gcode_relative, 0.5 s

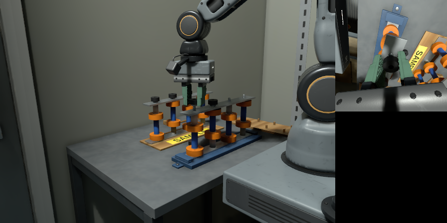R 333 125 1031, 0 0 -100, 89 45 0, 26. Base. Camera -170 634 1182, 75 -62 -25, -64 -77 -3

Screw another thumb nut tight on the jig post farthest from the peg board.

G91 G1 X0.1 Y0.1 Z-7.6 A0.0 B0.0 C0.0 S0.0
